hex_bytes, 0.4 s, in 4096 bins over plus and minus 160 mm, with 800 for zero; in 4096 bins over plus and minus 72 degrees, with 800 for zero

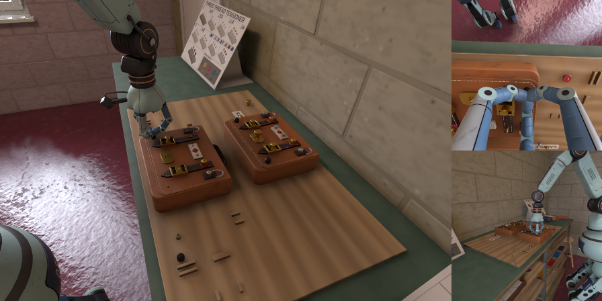R -187 424 587, 0 100 0, 11 0 99, 0, tips 0 -6 131, 6 4 131, -5 4 131. Base. Camera 503, 2 63 78, 100 -3 0

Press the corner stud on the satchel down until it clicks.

80080174B800800800F57800800800800800800800800800800800800
